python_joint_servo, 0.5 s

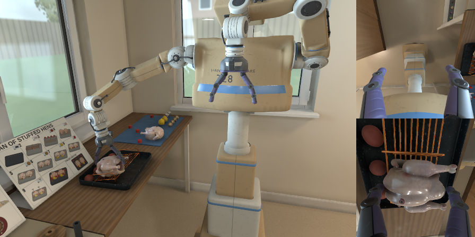R joints -1 71 -18 63 -69 -2 -28, 199 -607 86, -1 13 -99, -4 99 14, 126, tips 0 -77 145, 0 76 146. L joints 132 -12 -96 90 -74 41 -75, 283 -21 453, 0 0 -100, 0 -100 0, 126, tips 0 75 146, 0 -74 147. Torso joints 667. Base. Camera 1117 23 659, -91 -27 -32, -27 96 -3
right.servo_j([-0.011, 1.246, -0.320, 1.098, -1.199, -0.030, -0.489])
right.gripper.move(0.126)
right.move_thumb(0.000, -0.077, 0.145)
right.move_index(0.000, 0.076, 0.146)
left.servo_j([2.302, -0.201, -1.670, 1.568, -1.295, 0.711, -1.307])
left.gripper.move(0.126)
left.move_thumb(0.000, 0.075, 0.146)
left.move_index(0.000, -0.074, 0.147)
torso.move(0.667)
base.move(0.000, 0.000, 0.000)

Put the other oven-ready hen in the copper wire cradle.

right.servo_j([-0.143, 1.389, -0.219, 1.236, -1.223, 0.063, -0.411])
right.move_thumb(0.000, -0.078, 0.144)
right.move_index(0.000, 0.077, 0.145)
